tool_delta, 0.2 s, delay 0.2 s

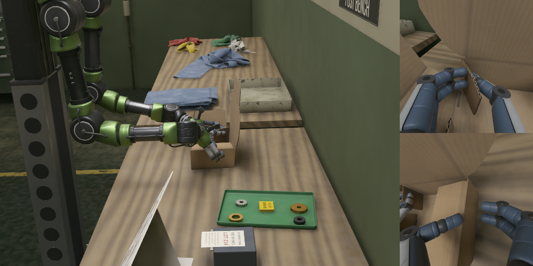R 37 745 1797, 56 72 41, 22 35 -91, 27, tips 0 -13 118, 12 31 131, -12 31 131. L 60 759 2033, 95 31 7, 7 1 -100, 0, tips 0 8 145, 12 -8 139, -12 -5 137. Base. Camera 819, -2 35 94, 100 5 0

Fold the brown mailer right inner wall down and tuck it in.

R465508542473502498534t500460516i500500500m500500500 L489502501501503498500t500484492i500514492m500511494 B500501501
